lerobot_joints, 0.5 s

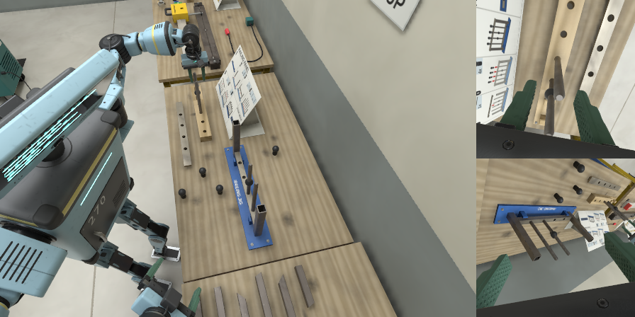R joints -35 118 52 112 152 -56 -33, 409 -192 381, -3 76 -65, -85 32 42, 110. L joints 98 117 -79 101 -86 95 -81, 190 670 278, 1 -1 -100, -91 -41 -1, 46. Torso joints 493. Base. Camera 578 -290 1088, -11 56 -82, 98 20 0
{"right_j1.pos": -34.9, "right_j2.pos": 117.9, "right_j3.pos": 52.2, "right_j4.pos": 111.6, "right_j5.pos": 151.7, "right_j6.pos": -56.0, "right_j7.pos": -33.1, "right_grip.pos": 100, "left_j1.pos": 97.9, "left_j2.pos": 116.9, "left_j3.pos": -78.7, "left_j4.pos": 101.1, "left_j5.pos": -85.6, "left_j6.pos": 95.3, "left_j7.pos": -81.0, "left_grip.pos": 42, "t1.pos": 493.5, "forward.pos": 0.0, "left.pos": 0.0, "turn_left.pos": 0.0}

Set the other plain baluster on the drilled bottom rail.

{"right_j1.pos": -34.9, "right_j2.pos": 118.0, "right_j3.pos": 52.2, "right_j4.pos": 111.5, "right_j5.pos": 151.7, "right_j6.pos": -55.9, "right_j7.pos": -33.1, "right_grip.pos": 100, "left_j1.pos": 97.5, "left_j2.pos": 118.4, "left_j3.pos": -78.7, "left_j4.pos": 99.7, "left_j5.pos": -85.7, "left_j6.pos": 95.2, "left_j7.pos": -84.0, "left_grip.pos": 42, "t1.pos": 493.5, "forward.pos": 0.1, "left.pos": 0.2, "turn_left.pos": 0.0}
